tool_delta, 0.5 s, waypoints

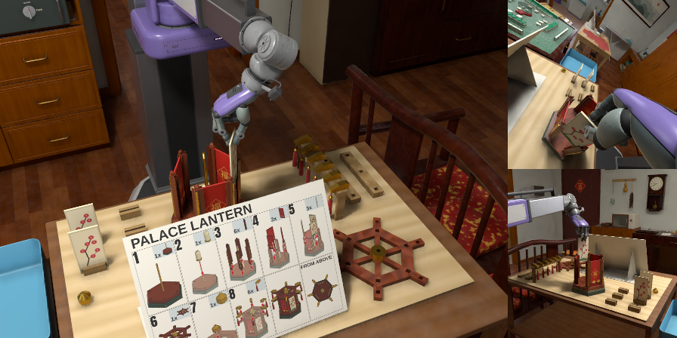R -53 725 982, 6 100 -4, -100 5 -7, 0, tips 17 42 122, 21 57 121, 5 54 120, -8 31 78, -18 32 70. Base. Camera 1803, 0 64 77, 100 1 0

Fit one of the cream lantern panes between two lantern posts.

R497504581t501512495i500493498m500494497r500500499l501500500 B500500500
